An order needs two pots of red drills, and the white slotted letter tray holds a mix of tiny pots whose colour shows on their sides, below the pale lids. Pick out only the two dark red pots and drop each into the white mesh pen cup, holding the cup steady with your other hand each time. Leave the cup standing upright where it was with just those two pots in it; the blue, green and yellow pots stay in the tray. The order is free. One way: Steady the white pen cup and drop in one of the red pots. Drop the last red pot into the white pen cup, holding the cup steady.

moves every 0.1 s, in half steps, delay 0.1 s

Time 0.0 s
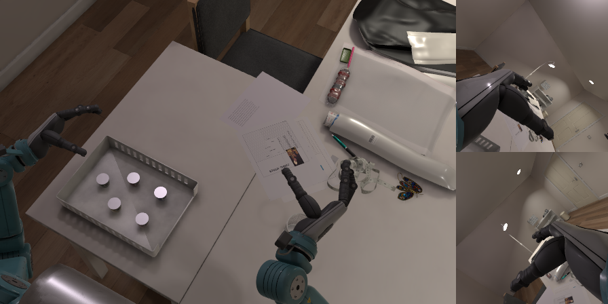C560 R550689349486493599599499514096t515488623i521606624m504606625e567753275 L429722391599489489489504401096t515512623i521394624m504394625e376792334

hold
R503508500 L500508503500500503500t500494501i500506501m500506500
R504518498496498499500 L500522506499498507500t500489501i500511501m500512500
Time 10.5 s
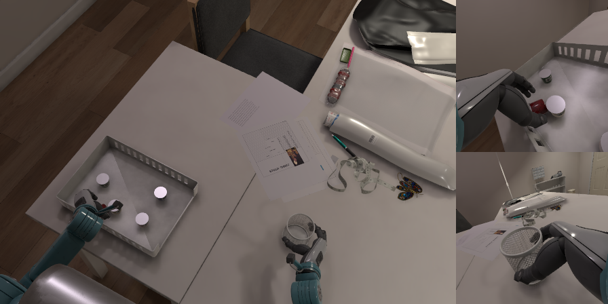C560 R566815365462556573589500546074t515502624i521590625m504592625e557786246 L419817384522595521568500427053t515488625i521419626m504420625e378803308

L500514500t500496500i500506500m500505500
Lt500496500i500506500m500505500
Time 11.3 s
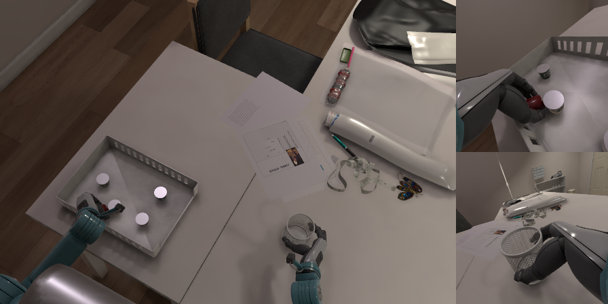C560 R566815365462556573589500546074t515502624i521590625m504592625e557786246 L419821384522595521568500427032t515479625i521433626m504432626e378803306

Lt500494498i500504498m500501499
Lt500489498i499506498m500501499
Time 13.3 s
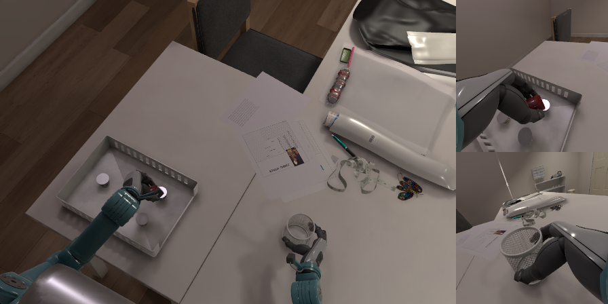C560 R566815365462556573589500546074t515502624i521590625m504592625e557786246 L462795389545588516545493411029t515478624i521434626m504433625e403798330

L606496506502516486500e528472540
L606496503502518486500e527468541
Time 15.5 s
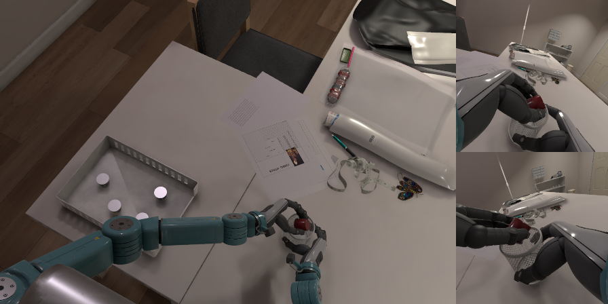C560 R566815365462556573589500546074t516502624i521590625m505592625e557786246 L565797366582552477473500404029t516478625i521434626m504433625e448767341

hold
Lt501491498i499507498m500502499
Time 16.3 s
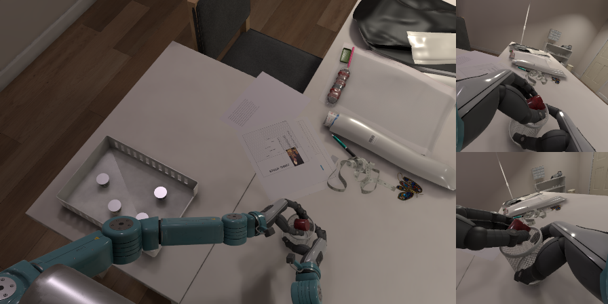C560 R566815365462556573589500546074t516502624i521590625m505592625e557786246 L565798366582552477474500404033t516480625i521432626m504432625e448767341

Lt500508500i500488500m500490500
Lt500505500
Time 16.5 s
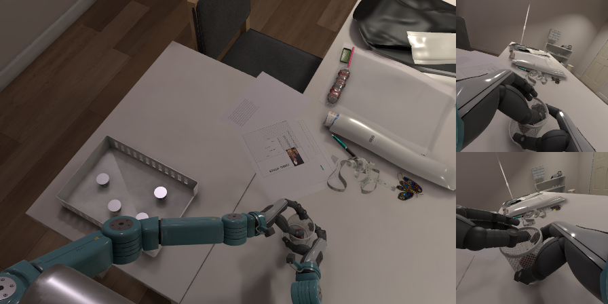C560 R566815365462556573589500546074t516502624i521590625m505592625e557786246 L565798366582552477474500404037t516482625i521431626m504429625e448767341

Lt499502500
Li500498499
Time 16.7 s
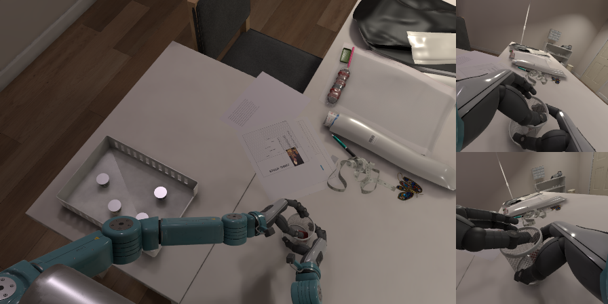C560 R566815365462556573589500546074t516502624i521590625m505592625e557786246 L565798366582552477474500404049t516487625i521422626m504423625e448767341

Lm500499500
L499500501
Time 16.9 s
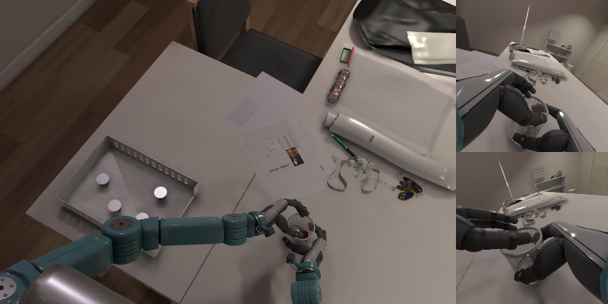C560 R566815365462556573589500546074t516502624i521590625m505592625e557786246 L565798366582552477474500404051t515487625i521420626m504421625e448767341

L489492503e488496516
L475482507t500502500i500498500m500497500e470490535
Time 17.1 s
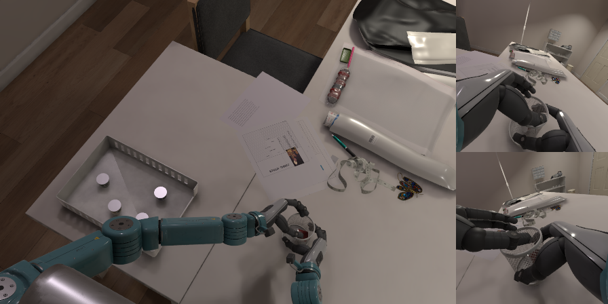C560 R566815365462556573589500546074t516502624i521590625m505592625e557786246 L565798366582552477474500404051t515487625i521420625m504421625e447767341

L450470513t500504500i500495500m500495500e444488555
L427464517e422494561
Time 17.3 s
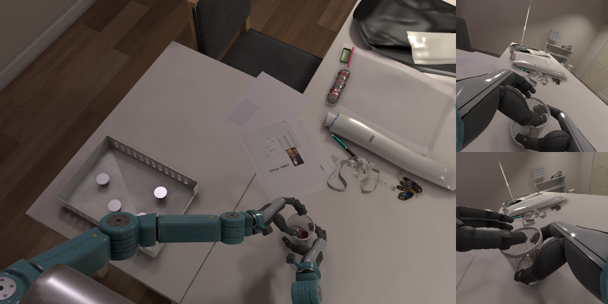C560 R566815365462556573589500546074t516502624i521590625m505592625e557786246 L562796367582552478474500404051t515487625i521420625m504420625e445766345

L407470515500498503500e406502557
L396486510499496504500e399508548
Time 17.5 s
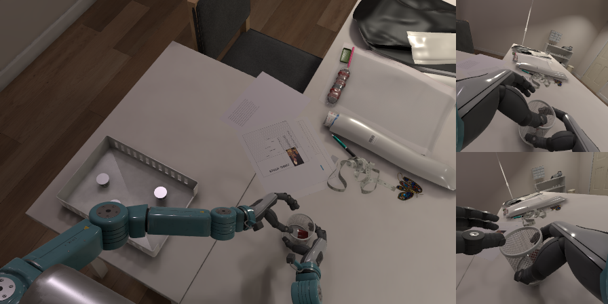C560 R566815365462556573589500546074t516502624i521590625m505592625e556786246 L555792369582552478474500403058t515489625i521417625m504417625e437765351

L390500507500494506500e397512535
L390506507500494506500e398512525
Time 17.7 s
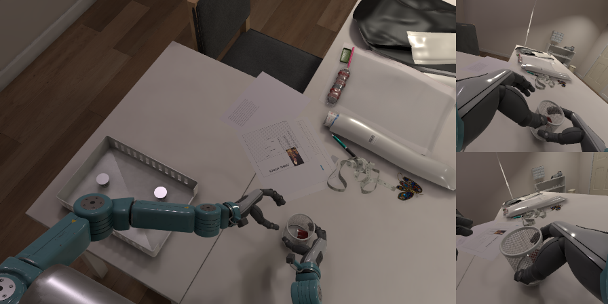C560 R566815365462556573589500546074t516502624i521590625m505592625e557786246 L544790370582554479476500403059t515490625i521416625m504416625e426766356

L390508507500496506500e397508520
L390510507500496506500e397502514
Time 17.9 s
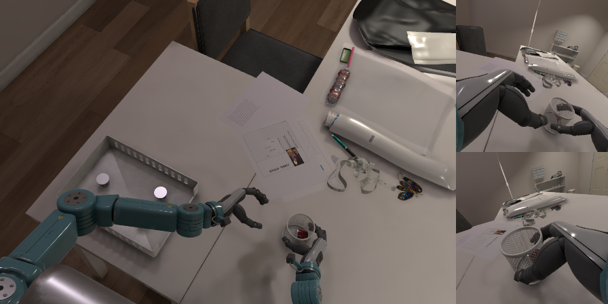C560 R566815365462556573589500546074t516502624i521590625m505592625e557786246 L533791371581555482478500402059t515490625i521416625m504416625e415768359

L388510506500494506500e398498507
L388510506500494506500e398494501
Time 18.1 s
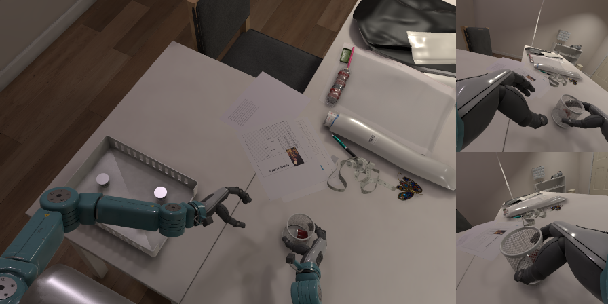C560 R566815365462556573589500546074t516502624i521590625m505592625e557786246 L521792372580557483480500402059t515490625i521416625m504416625e405768361

Rm499497500 L388510506500494506500e398490496
L390510507500494506500e399484488
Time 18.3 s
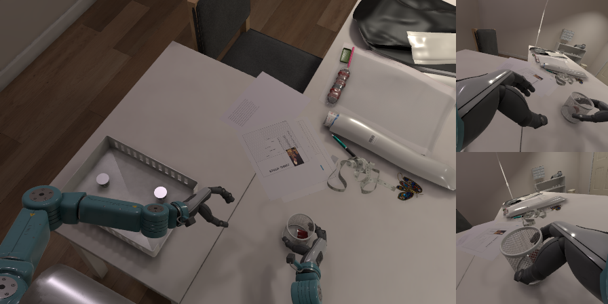C560 R566815365462556573589500546074t516502624i521590625m505592625e557786246 L509793372580559485482500402059t515490625i521416625m504416625e394767361

L390510507500494506500e399478483
L390508507502494507500e400472478
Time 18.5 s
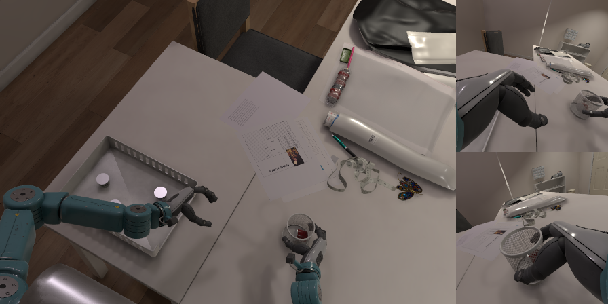C560 R566815365462556573589500546074t516502624i521590625m504592625e557786246 L497794373579560487485499401059t515490625i521416625m504416625e383766360

L390510504502494507500e401466471
L391510506500494506500e404458466
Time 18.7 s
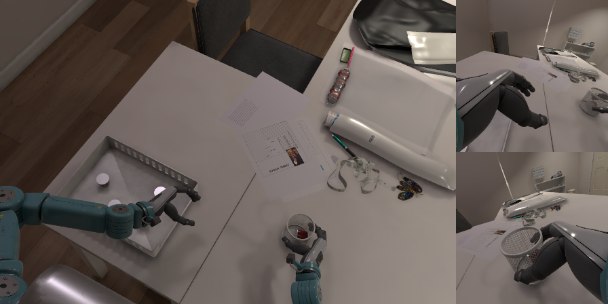C560 R566815365462556573589500546074t516502624i521590625m504592625e557786246 L486795374578562490487500401059t515490625i521416625m504416625e372763358

L390510507500494506500
L390510507500494506500
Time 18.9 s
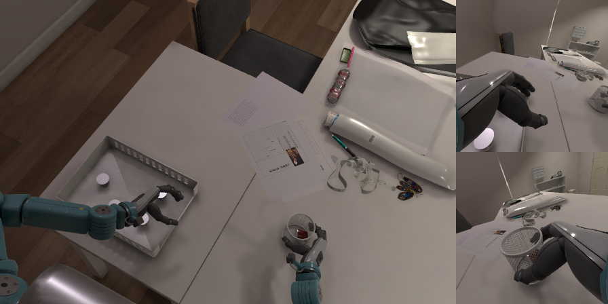C560 R566815365462556573589500546074t516502624i521590625m504592625e556786246 L474796374577564492489500401059t515490625i521416625m504416625e362759354

L391510506500494506500
L393512504500494506500
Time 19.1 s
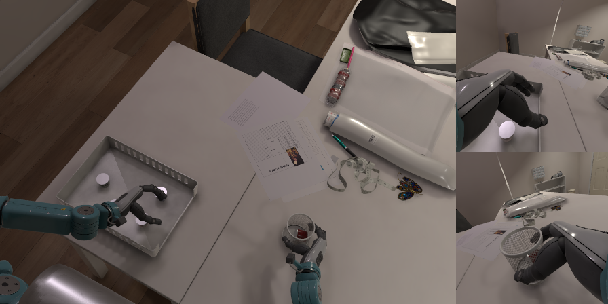C560 R566815365462556573589500546074t516502624i521590625m504592625e556786246 L462797375576565494492500400059t515490625i521416625m504416625e352753349

L400518505500494506500
L410524506500494506500
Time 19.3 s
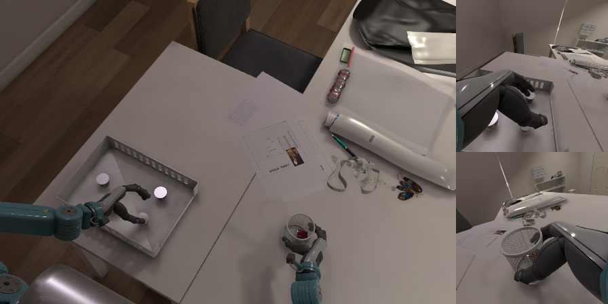C560 R566815365462556573589500546074t516502624i521590625m504592625e556786246 L450798376574567496494500400059t515490625i521416625m504416625e344747344

L441528505
L472528501
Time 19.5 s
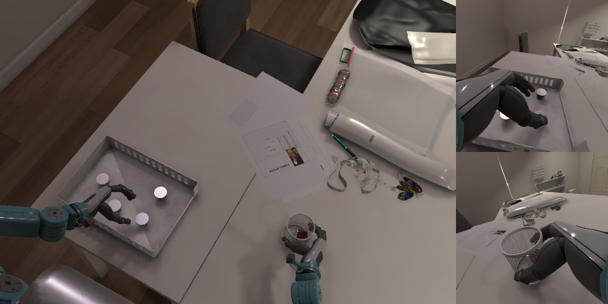C560 R566815365462556573589500546074t516502624i521590625m504592625e556786246 L441800376573568497496500400059t515490625i521416625m504416625e339741339

L492520500
Rt500512501
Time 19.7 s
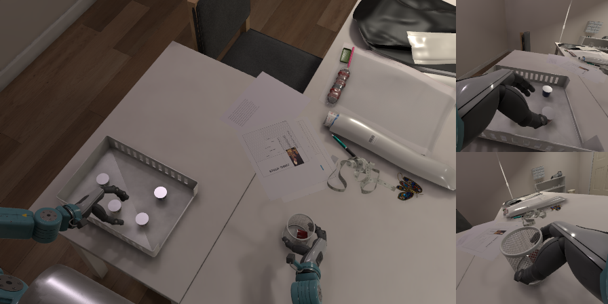C560 R566815365462556573589500546074t516502624i521590625m504592625e556786246 L437803377573568498497500400059t515490625i521416625m504416625e338740338

hold
hold
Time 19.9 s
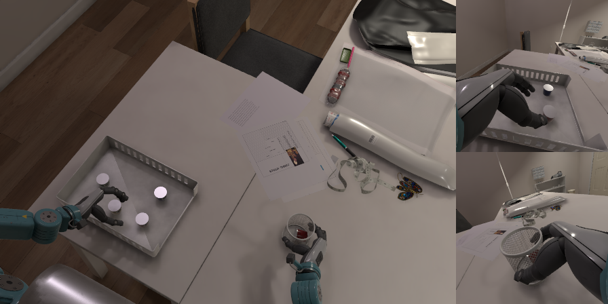C560 R566815365462556573589500546074t515502624i521590625m504592625e556786246 L437804377573568498497500400059t515490625i521416625m504416625e338740338

L506506500
L511512500
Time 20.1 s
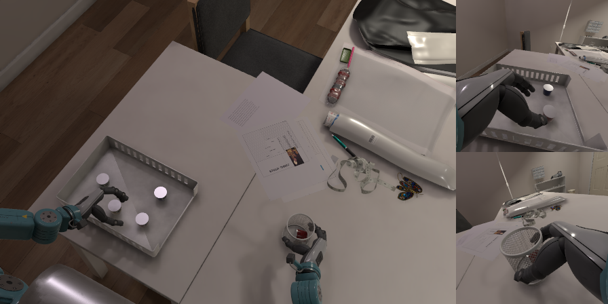C560 R566815365462556573589500546074t515502625i521590625m504592625e556786246 L437804377573568498497500400059t515490625i521416625m504416625e338740338

L520524499
L527534500
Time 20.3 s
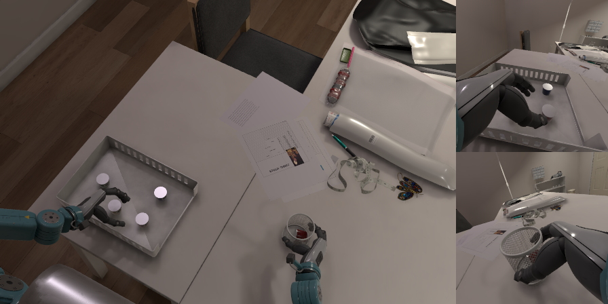C560 R566815365462556573589500546074t515502625i521590625m504592625e556786246 L438806377573568497497500400059t515490625i521416625m504416625e339742339

L533540500
L534542499t500499499i500503500m500503500e531544520
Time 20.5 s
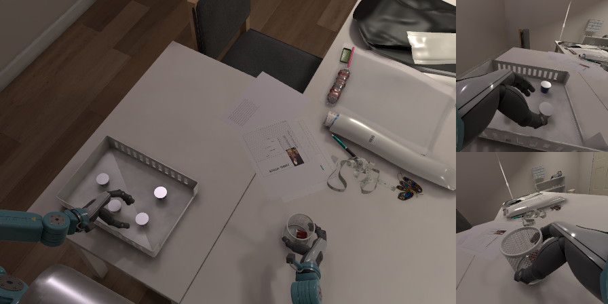C560 R566815365462556573589500546074t515502625i521590625m504592625e556786246 L442810377573568497497500400059t515490625i521416625m504416625e341746340

L534542499t500496499i500505500m500505500
L530536500i500505500m500505500
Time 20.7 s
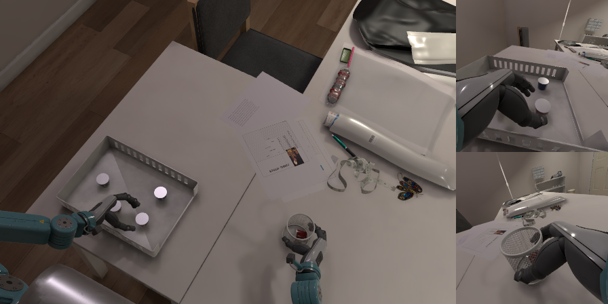C560 R566815365462556573589500546074t515502625i521590625m504592625e556786246 L445815376573568497497500400058t515490625i521417625m504417625e344751342

L523528499t500495500i500505500m500505500
L514518499t500495500i500505500m500505500
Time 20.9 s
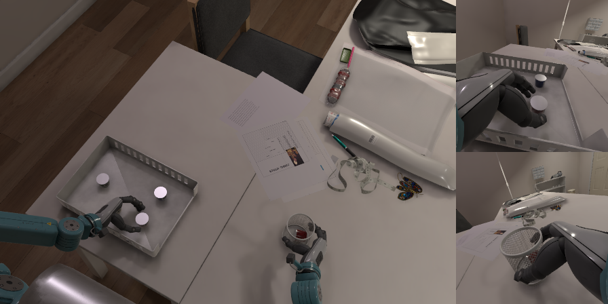C560 R566815365462556573589500546074t515502625i521590625m504592625e556786246 L448818376573568497497500400052t515487624i521420625m504421626e347755344

Li500505500m500505500
L503502500t500496500i500505500m500505500
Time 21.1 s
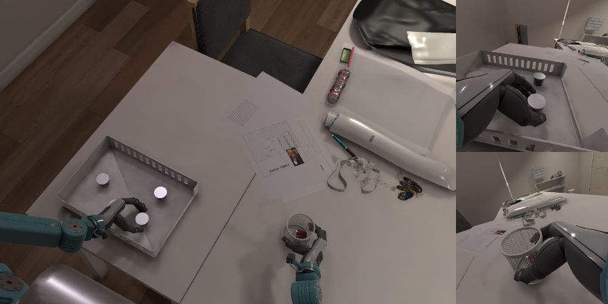C560 R566815365462556573589500546074t515502625i521590625m504592625e556786246 L449820376573568498497500400045t515484624i521423625m504424625e349757344

Lt500496500i500505500m500505500
Li500505500m500505500
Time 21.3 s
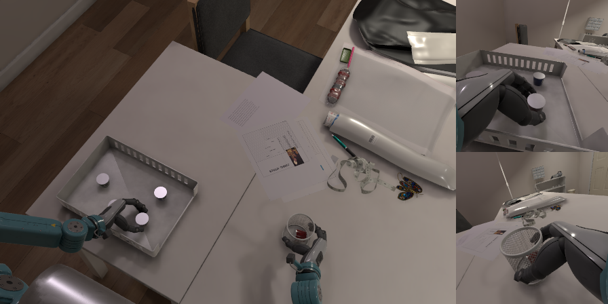C560 R566815365462556573589500546074t515502625i521590625m504592625e557786246 L450820376573568497497500400041t515482624i521426625m504427625e349757344

Lt500496500i500505500m500505500
Rt499511500i501493501 Lt500496500i500505500m500505500
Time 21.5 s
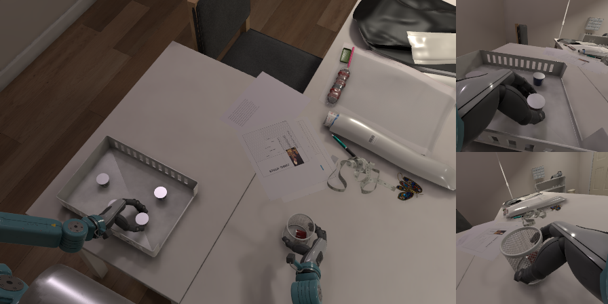C560 R566815365462556573589500546074t515502625i521590625m504592625e557786246 L450820376573568498497500400035t515480624i521429625m504430625e349757344

Lt500496500i500505500m500505500
Lt500501500i500502500m500503500
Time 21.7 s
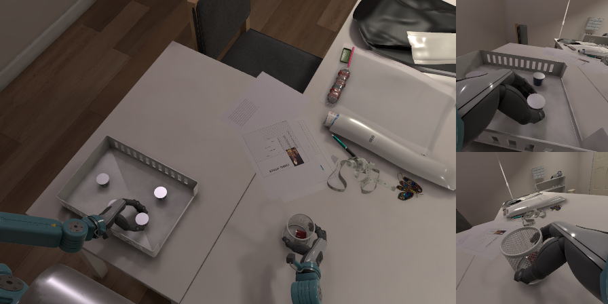C560 R566815365462556573589500546074t515503625i521590625m504592625e556786246 L450820376573568498497500400032t515479624i521432625m504432626e349757344

Lt500497499m500501499
Lt500492499i499503499m500502499
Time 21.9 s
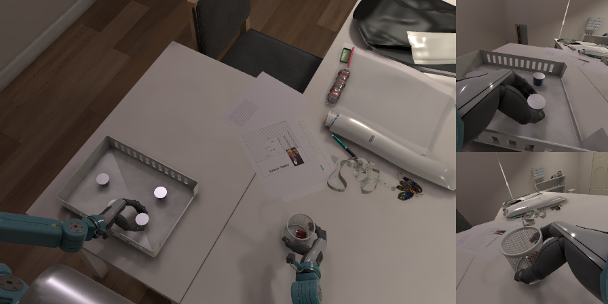C560 R566815365462556573589500546074t515503625i522591626m504592625e557786246 L450820376573568498497500400032t515480624i521433626m504433626e349757344

Lt501488498i499505499
Li500505498m500503499
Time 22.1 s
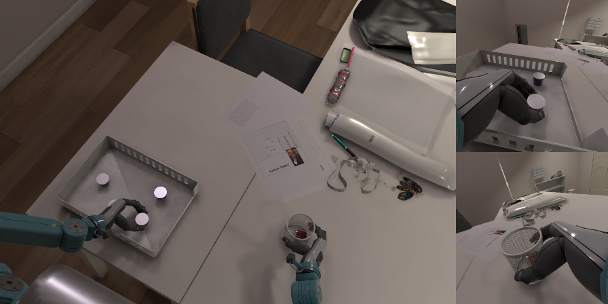C560 R566815365462556573589500546074t515503625i522590626m504592625e557786246 L450820376573568498497500400030t515478624i521433625m504433625e349757344

L500498500t501489498i500507498m500505498
L500488500
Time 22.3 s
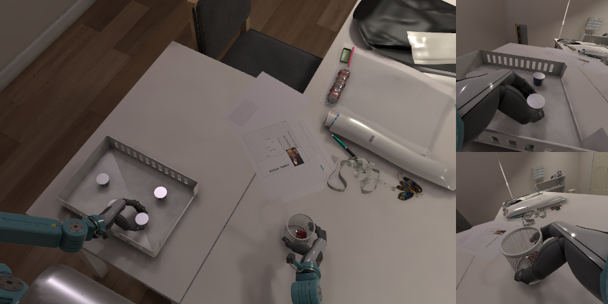C560 R566815365462556573589500546074t515503625i522590626m504592625e557786246 L450820376573568498497500400029t515477624i521433625m504433626e349757344

L500470500
L506442503
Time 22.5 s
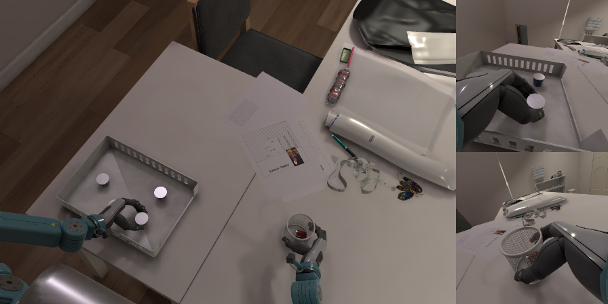C560 R566815365462556573589500546074t515503625i522590626m504592625e557786246 L450818376573568497497500400029t515477624i521433625m504433625e349757344

L513420504
L534412504500502500500
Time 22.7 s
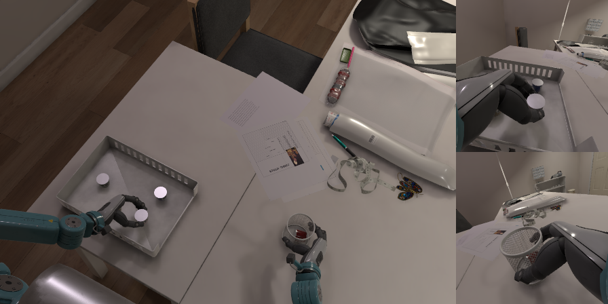C560 R566815365462556573589500546074t515503625i522590626m504592625e557786246 L450811377573568498497500400029t515478624i521433625m504433625e348754345

L555416505500504497500
L579436505e551512542
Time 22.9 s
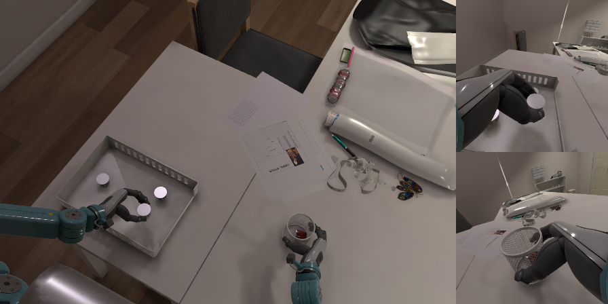C560 R566815365462556573589500546074t515503625i522590626m504592625e557786246 L455802377573568497496500400029t515478624i521433625m504433625e348752346

L596458505498504496500e576526551
L605478504500506494500
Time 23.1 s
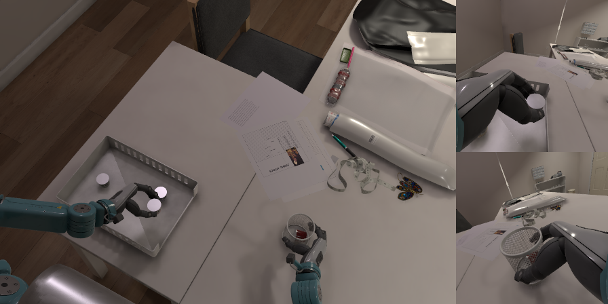C560 R566815365462556573589500546074t515503624i522590626m504592625e557786246 L464796378574567496495500400029t515478624i521433625m504433625e353753350

Rt501511501i499493500 L608490504500506494500
L608494504500506494500
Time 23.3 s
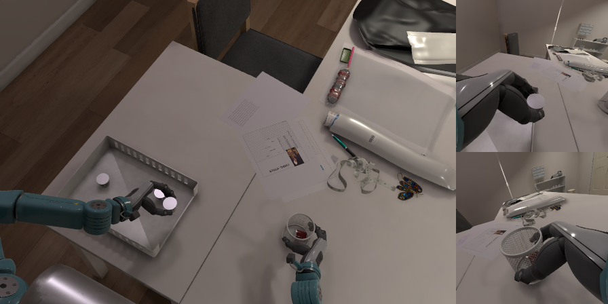C560 R566815365462556573589500546074t515503624i522590626m504592625e557786246 L475794378575566494492499400029t515478624i521433625m504433625e362756355

L609494503500506494500e599528529
L608494501500504494500e599520523
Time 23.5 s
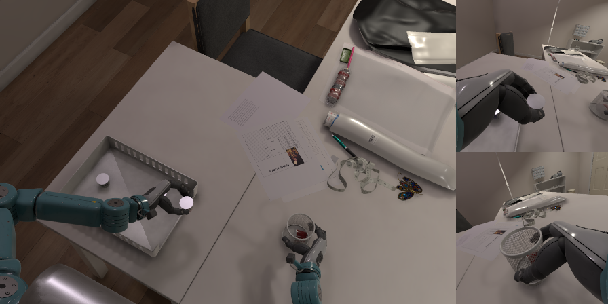C560 R566815365462556573589500546074t515503625i521590626m504592625e557786246 L486793378576565492490499401029t515478624i521433625m504433625e372761359

L608494499500504494500e600518516
L606494494500506494500e598516509
